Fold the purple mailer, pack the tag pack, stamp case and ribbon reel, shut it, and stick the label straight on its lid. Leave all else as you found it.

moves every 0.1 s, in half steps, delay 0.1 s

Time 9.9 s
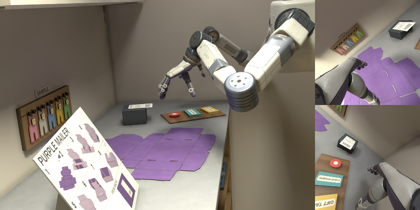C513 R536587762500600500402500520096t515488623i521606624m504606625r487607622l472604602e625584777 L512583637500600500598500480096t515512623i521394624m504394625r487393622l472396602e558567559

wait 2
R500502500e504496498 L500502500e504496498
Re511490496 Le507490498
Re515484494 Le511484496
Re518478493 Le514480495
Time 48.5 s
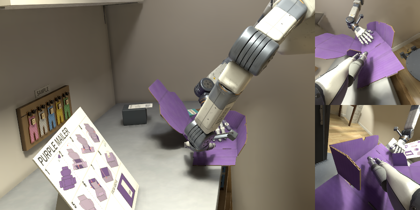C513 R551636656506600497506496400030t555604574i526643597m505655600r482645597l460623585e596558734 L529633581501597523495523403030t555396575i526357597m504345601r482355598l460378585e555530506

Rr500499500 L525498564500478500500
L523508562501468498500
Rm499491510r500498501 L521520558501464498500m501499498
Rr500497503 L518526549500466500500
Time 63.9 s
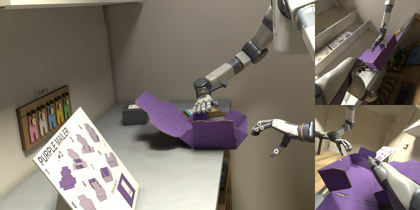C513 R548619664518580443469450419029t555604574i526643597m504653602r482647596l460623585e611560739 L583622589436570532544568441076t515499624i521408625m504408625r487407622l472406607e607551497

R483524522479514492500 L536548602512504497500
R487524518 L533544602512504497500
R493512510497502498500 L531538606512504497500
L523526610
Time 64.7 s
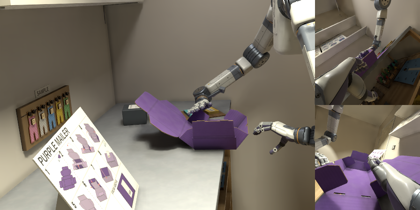C513 R544622667517569430459441431029t555604574i526643597m504653602r482647596l460623585e611564735 L594635632439567543543573448076t515499624i521408625m504408625r487407622l472406607e617578529

L491500606
L488498569
L496498529501502498500
hold
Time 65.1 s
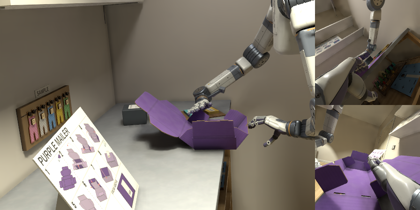C513 R544622667517569430459441431029t555604574i526643597m504653602r482647596l460623585e611564735 L593634652439567543544573448076t515499624i521408625m504408625r487407622l472406607e620584545

hold
hold
R498512506
R498522509 L499500502
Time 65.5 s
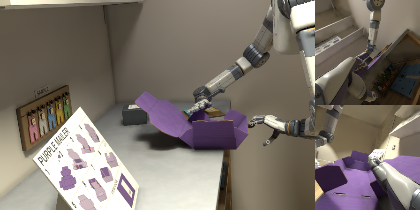C513 R544622667517570430459441431029t555604574i526643597m504653602r482647596l460623585e611564735 L593634652440567543544573448076t515499624i521408625m504408625r487407622l472406607e619584545

R504524508 L493496502
R510516503 L488488506
R523510500r500498502 L485484506
R531506496r500498502 L484484508
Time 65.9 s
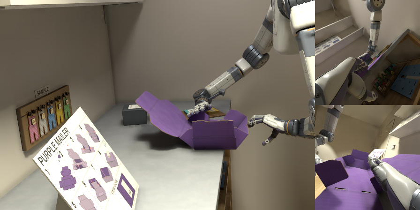C513 R545625669516569430459440431029t555604574i526643597m504653602r482647595l460623585e610565733 L592633653440567544544573448076t515499624i521408625m504408625r487407622l472406607e619584545

R535504494r500499500 L482484507
R534502491r500498501l500499501 L482484507
R534504491 L482484504
R534506491 L482486504
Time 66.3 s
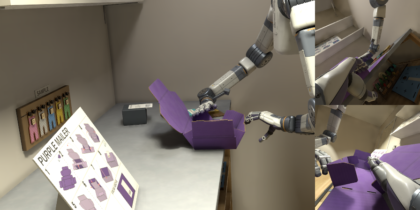C513 R550624668516570430460440431029t555604574i526643597m504653602r483645597l460623584e615564736 L589630654440567543544573448076t515499624i521408625m504408625r487407622l472406607e618584544

R535508494r500500501l500499502 L488490503
R535510494
R534512495r500501500
R532516494l499498502
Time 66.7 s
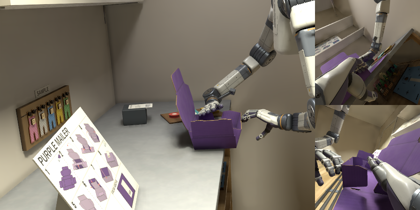C513 R556624667516570430460440431029t555604574i526643597m504653602r483644598l461624584e620563737 L587628655440567543544573448076t515499624i521408625m504408625r487407622l473406608e618584544

R524520495
R516524495 L497498500
R508522499l498499502 L492496501l499499500
R506520499499500494500 L485492504
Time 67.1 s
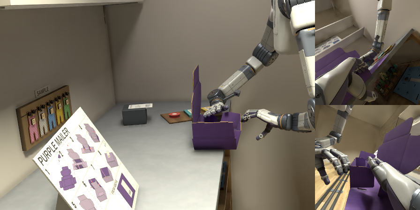C513 R560626666515570430461440431029t555604574i526643597m504653602r483645598l461624584e623563738 L587628655440567544544573448076t515499624i521408625m504408625r487407622l473406608e617584544

R502522501502500501500 L478492506
R499528502504500508500l498495506 L478492506
R497530500503500512500 L485496504l499498499
R497532500502500514500l497495505
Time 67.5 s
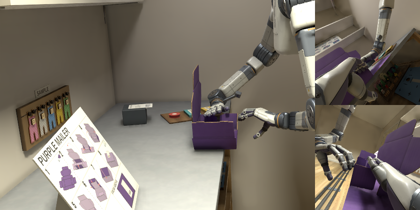C513 R559627666509573432465438429029t555604574i526643597m504653602r483645598l461625582e623564737 L584627656440567544544573448076t515499624i521408625m504408625r488408622l472407608e616584544

R494532501504500518500 Lr500498500l500499500
R493530502504500518500l498496504 L499500494r500497500
R495526504503500510500t501500500 L515498464496498499500
L530496430493494500500r500499500
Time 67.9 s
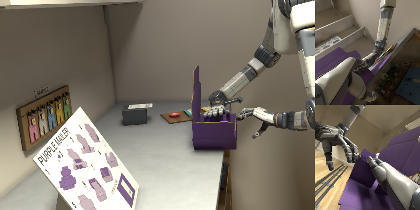C513 R557630666497575434476435428028t554605573i526643597m504653602r483645598l459623585e624565736 L583626655440567543544573448076t515499624i521408625m504408625r488407622l472406608e616584543

Rt501499502 L522494404492492501500r500501500
R504518498t501498503l500498502 L499490394492492501500
L480490393492492501500
Rt502497504 L478490393492494501500
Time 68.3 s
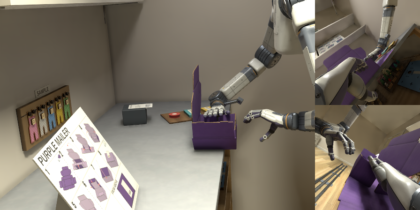C513 R557631667495575434478435427028t555606572i526643597m504653602r483645598l459622586e624566735 L587625638438569537546571446076t515499624i521408625m504408625r488407622l472406607e619578530

Rl500498502 L478490393492492501500
Rt501497504l500498502 L479488392492492501500
Rt502497504l500499501 L479490394493492500500
Rt501497504l500500501 L479490394493492500500
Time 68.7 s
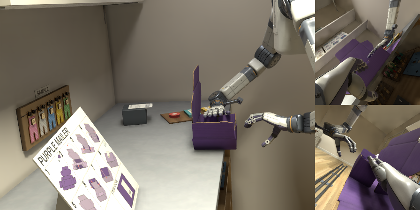C513 R557630667495575434477435427028t555605573i526643597m504653602r483645598l460621587e624566735 L583623616436570530548568444076t515499624i521408625m504408625r488407622l472406607e616568514

R503520500t502497504 L479490394492492501500
L479488394492492501500
Rl500499502 L472488397492492501500
Rt502497504l500498502 L460488403493492500500
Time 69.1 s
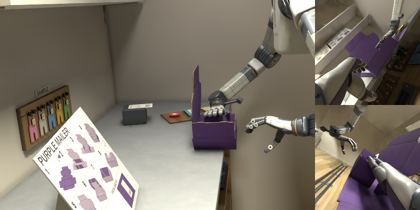C513 R557630667496575434477435428029t556604574i526643597m504653602r483645598l460623585e624566735 L579621595434572524551565443076t515499624i521408625m504408625r488407622l472406607e612555501

Rl500497503 L436488425
Rt502496504l500495506 L412486451497498500500
Rt502497503l498499501 L395488484
Rt500498503 L395490504
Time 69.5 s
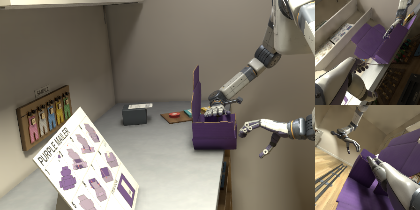C513 R556630667495575434478435427030t556603575i526643597m504653602r483645598l461622587e624565736 L568618579434572519552563443076t515499624i521408625m504408625r488407622l472406607e605544493

Rt501498502l498499499 L430494510
hold
Rl498498500
Rt503498502l498499500
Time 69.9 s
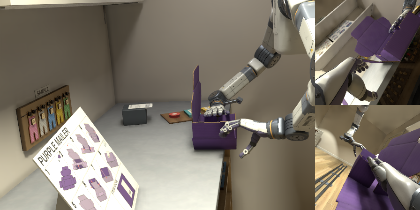C513 R556630667495575434478435427030t555603575i526643597m504653602r483645598l461623586e624565736 L554617579433572519552563443076t515499624i521408625m504408625r488407622l472406607e601543493

Rl498499499
Rt502498501l498499499
Rt501499501l498499499
Rl499499498 L495502504
Rt501499502l499500497
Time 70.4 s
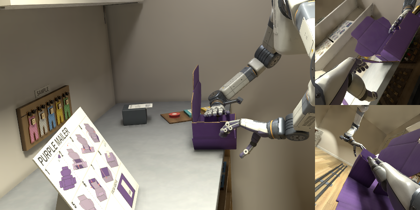C513 R556630667495575434478435427029t555604575i526643597m504653602r483645598l460623586e624565736 L554617579433572519552563443076t515499624i521408625m504408625r488407622l472406607e601543493

Rt502498502
Rl499500498
Rl499500499
hold
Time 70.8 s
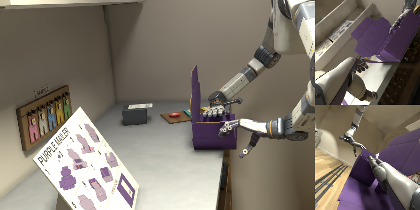C513 R557631667496575434476435428028t556605572i526643597m504653602r483645598l459623582e624566735 L554617579433572519552563443076t515499624i521408625m504408625r488407622l472406607e601543493

Rt501497505l500500501
Rt501496505l500500502
Rt501496505 L500502503
Rt501496505l501499503 L504502508
Rt501497505 L506498519500502500500t500499500i500501500r500503500l500502501
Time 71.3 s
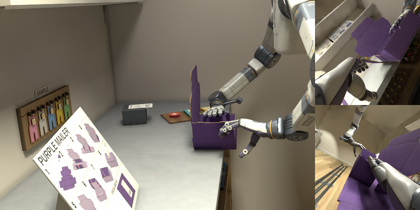C513 R557631667497575434476435428029t555605573i526643597m504653602r483645598l459624582e624566735 L554617579433572519552563443076t515499624i521408625m504408625r488407622l472406607e601543493

Rt502496505 L501482536497506500500t500491500i500505500m500503500
Rt501497505 L496468552493510502500t501480500i500510501m500506500
Rl499498503 L490458560490510503500t501471498i500515500m500509500
L490462560489510504500t500503500i501500500m500501500r500503500l500503501
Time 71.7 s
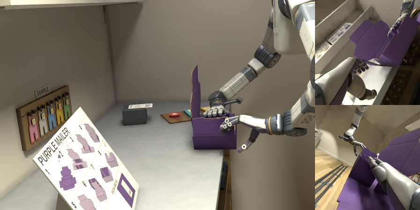C513 R557630667496575434476435428029t555604575i526643597m504653602r483645598l460624583e624566735 L555614585433572520550562440062t515489625i521413626m504411625r488410622l472408608e601545494

Rt501497504l499498503 L487472558488514506500t499514500i500494499m500499500e486518512
Rl500497504 L485484554488516506500i500491499
L483490552488518509500
L484492548488518509500t500501500m500501500r500501500l500501500
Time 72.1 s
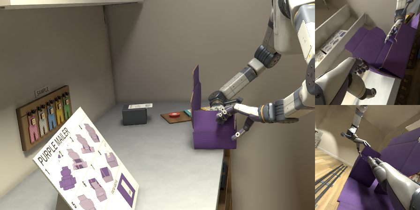C513 R557630667496575434477435428030t555604575i526643597m504653602r483645598l460624584e624566735 L552608597432571520542559431063t515491625i521414625m504413625r488413622l472410609e599549497

Rl499497503 L483496540488516509500i501499500
Rt501498503 L482500531487516508500l500501500
Rl499498501 L482504527487516508500i501499501
Rl499499501 L480504527487518510500i501501501r500502500l500502500
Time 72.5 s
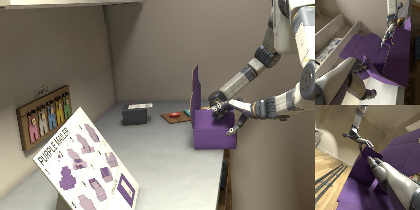C513 R556630667496575434477435428030t556604575i526643597m504653602r483645598l460622586e624566735 L549607605430568521530555422063t515492625i521414625m504414625r488413622l473412609e597552499

Rt502497504 L476510535486520512500t501493500i500504500m500502500
L472518541482524514500t501485499i500508500m500504500
Rt502496504 L473528540479522512500t502476497i500511499m500507499
L475532534478522509500t500505500i501495500m501500500
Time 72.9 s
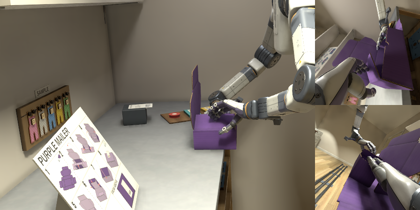C513 R557630666496575434477435428029t556604574i526643597m504653602r483645598l460623585e624566735 L545608611428565524515549414052t515485624i520421625m504416625r488415622l473414609e593555502

Rt502497504 L480532520479518502500i501490500m500498500
Rt501498503 L485530514481516498500t502514501i502488501
R504516501t502497503 L487526508480514497500t500506500i502494500
R504512501t502497503 L486524505480516497500t500498500i501500500r500502500l500502500
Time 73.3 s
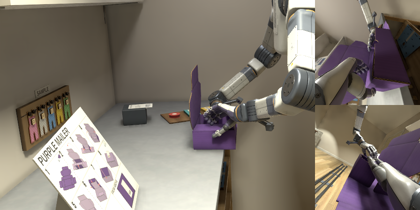C513 R557630666496575434477435427029t555604575i526643597m504653602r483645598l460623585e624566735 L542613615429566525501536407059t515490625i520414625m504417625r488415622l473414609e587557506

R503508500t503497503l500499501 L486522502481516496500t500488499i500507500m500502500
R504506498t504497502 L487522500480514493500t500486499i500509500m500503500r500505500l500505500
R504506498t502498502 L488520499480512493500t500494499i500505500m500501500
R503506500500500500500 L488518499480512493500t501495500i500506500m500502500r500505500l500504500
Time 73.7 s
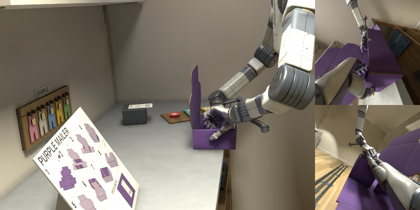C513 R557630667496575434476436427030t556603576i526643597m504653602r483645598l460622586e624565736 L540618616433570523492524403051t515483624i521416625m504418625r488418622l473417609e578555507

Rt501499501 L490518500482512491500t502494500i500506500m500503500r500504500l500503500
L491516498483512490500t501494500r500504500l500503500
Rl500501499 L491514498484512491500t501493499i500505500m500504500r500504500l500503500
Rt501500500 L491512498486510492500t501491499i500506500m500504500l500503500
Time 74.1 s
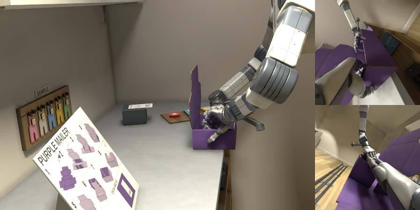C513 R557630667496575434476436427031t556603576i526643597m504653602r483645598l460622586e625565736 L538621615439577520485513402043t515479624i520421625m504421625r488424622l473422609e567550509

L494512498489508492500t501491498i500507499m500504499r500503500l500503500
L494512498490506490500t501490498i500507499m500504499r500503500l500503500
L496512499490506490500t501489498i500506499m500504500r500503500l500503500
Rt501499500 L496512499492506491500t501489498i500506499m500504500r500503500l500503500
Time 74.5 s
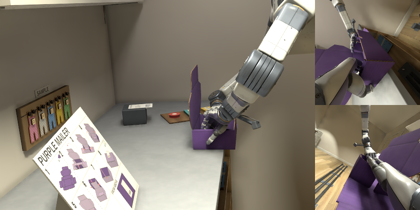C513 R557630667496575434476435427030t557603575i526643597m504653602r483645598l460623585e625565736 L537623615444581517479506402032t515474623i520427625m504426624r488428622l473426609e559545511

L496514495t501488498i500505500m500503500l500503500
Rt500499500 L496516492t502488497i500506499m500504499r500503500l499503500
Rt500500501 L497512490t502488497i500507499m500504500r500503500l499503500
L498506493t502489497i500508499m500504500r500503500l500503500
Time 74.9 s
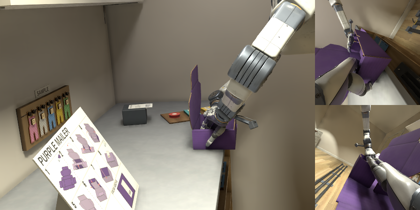C513 R557630667496575434476435427030t555603574i526643597m504653602r483645598l460623585e625565736 L537625613448584515477503403021t515467622i520432624m504431624r488431622l473429609e556542512

Rt500500501 L501500496t502490497i500507499m500504500r500503500l500503500
Rt500499500 L500498497t502489497i500507498m500504499r499503500l500503500
Rt501499500 Lt502489496i500507498m500504499r499503500l500503500
R503506500t501499500 L499496502t502488496i500508498m500504499r500503500l500503500
